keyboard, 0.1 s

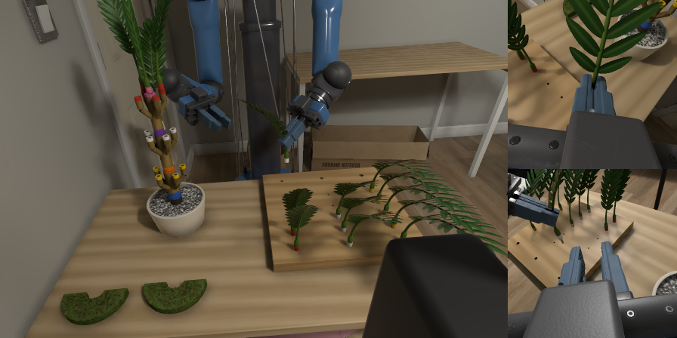R -101 332 725, 69 34 -64, -68 0 -73, 22. L 59 367 685, -65 55 -53, -63 0 78, 4. Base. Camera 1264, -3 55 84, 100 6 0

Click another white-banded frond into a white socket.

R> d9 f5 w3 q4 L> a9 r5 w5 e4 x4
